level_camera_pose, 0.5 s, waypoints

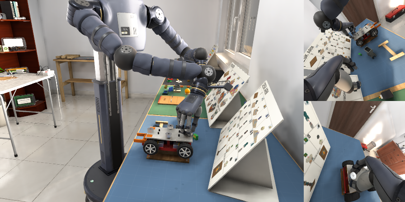R 143 359 691, 0 100 0, -70 0 -71, 23, tips 15 28 124, 24 66 126, 6 67 126, -10 43 56, -22 42 51. L 232 321 988, 0 100 0, 7 0 100, 37, tips 14 -20 125, 23 -73 125, 7 -73 125, -10 -40 66, -21 -39 59. Base. Camera 1216, 0 33 94, 100 0 0
R536590423500600500430500429023t500500500i500500500m500500500r500500500l500500500 L558580497500600500507500600037t500500500i500500500m500500500r500500500l500500500 B500500500

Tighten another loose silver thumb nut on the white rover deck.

R535590423500600500522500402037t500493500i499508500m501506499r500498510l501498508
